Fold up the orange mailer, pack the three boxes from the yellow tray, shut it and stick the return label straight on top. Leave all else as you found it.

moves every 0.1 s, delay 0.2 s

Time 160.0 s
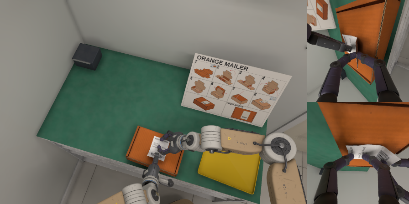C566 R509751310448583520467502406019t500482646i500518646e598678285 L503749293514569571477572435000t500503644i500493645e440692229

R502507499504500497500t500499500i500502502
R502507500t500499500i500503503
hold
R502507500501501498500i500504504
Rt500501500
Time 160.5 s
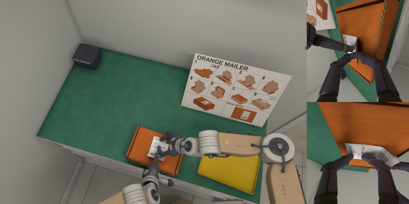C566 R509751309450583526467510406019t500480646i500516644e596677285 L503749293514569571477572434000t500503644i500493645e440692229

Ri500505505
Lt500481489i500534476
R502509501i500506505 Lt500493497i500513494
R502510501i500507505 Lt500501500i500499500
Ri500508505 Lt500503500i500497500
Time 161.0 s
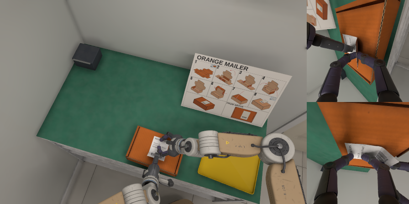C566 R509751309450583526467510406018t500481646i500516645e596677285 L503749293514569571477572434000t500503644i500493645e440692229

Ri500509505 Lt500505500i500495500
Ri500510505 Lt500510500i500492500
Ri500511505 L499498498t500511501i500494501
L499498497t500510501
R502510500i500512506 L498498496t500507500
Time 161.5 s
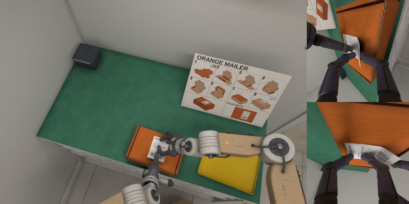C566 R509751309450583526467510406017t500481646i500515645e596677285 L503749293514569571477572435013t500515646i500485646e440692229

Ri500512506 L498498495
Ri500513506 L498498494
Lt500500499
Ri500513505 L498498494t500499500
L498498495
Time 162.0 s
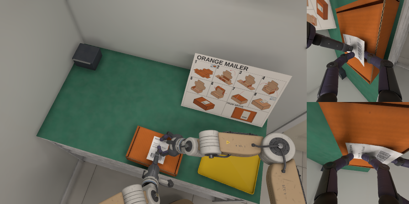C566 R509751310450582526467510406019t500481646i500517646e596677285 L503749292514569571477572435019t500520646i500484646e440692228

Ri500514505 Lt500499500
Lt500498499
hold
Ri500515505 Lt500498499
hold
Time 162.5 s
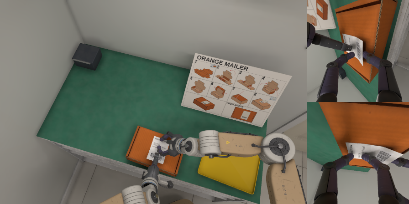C566 R509751310450582526467510406019t500481646i500517646e596677285 L503748292514569571477572435017t500518646i500484646e439692228

L498498497
Ri500516505 Lt500499500
L498499497t500499500
hold
hold
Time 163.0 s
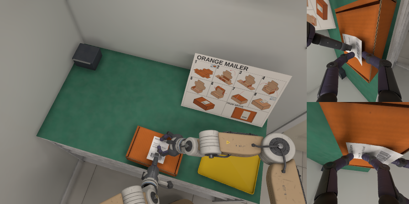C566 R509751310450582527466510406019t500481646i500518646e596677285 L502748291514569571477572435015t500517646i500484646e439692228

Ri500516506 L499498498
Ri500517506
hold
hold
hold
Ri500518505 L499499498
